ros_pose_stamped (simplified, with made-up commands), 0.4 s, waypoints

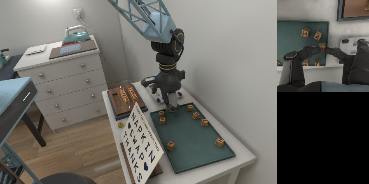R 703 138 42, 0 4 -100, -11 99 4, 10, tips 0 -19 158, 30 112 167, 0 15 160, -30 112 167. Base. Camera 583 -400 502, 1 82 -57, 99 -9 -12
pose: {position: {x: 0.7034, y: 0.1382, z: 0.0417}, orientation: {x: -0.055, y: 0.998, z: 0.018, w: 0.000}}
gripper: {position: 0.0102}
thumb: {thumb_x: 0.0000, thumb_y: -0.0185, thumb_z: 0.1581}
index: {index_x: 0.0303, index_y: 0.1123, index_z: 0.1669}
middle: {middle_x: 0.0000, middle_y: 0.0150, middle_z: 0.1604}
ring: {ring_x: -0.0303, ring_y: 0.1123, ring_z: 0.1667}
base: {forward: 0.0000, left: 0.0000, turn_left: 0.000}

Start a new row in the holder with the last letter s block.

pose: {position: {x: 0.6720, y: 0.1594, z: 0.0873}, orientation: {x: -0.171, y: 0.985, z: 0.004, w: 0.001}}
gripper: {position: 0.0000}
thumb: {thumb_x: 0.0000, thumb_y: -0.0107, thumb_z: 0.1539}
index: {index_x: 0.0303, index_y: 0.0991, index_z: 0.1751}
middle: {middle_x: 0.0000, middle_y: 0.0040, middle_z: 0.1544}
ring: {ring_x: -0.0303, ring_y: 0.0992, ring_z: 0.1749}
base: {forward: -0.0001, left: 0.0000, turn_left: 0.000}
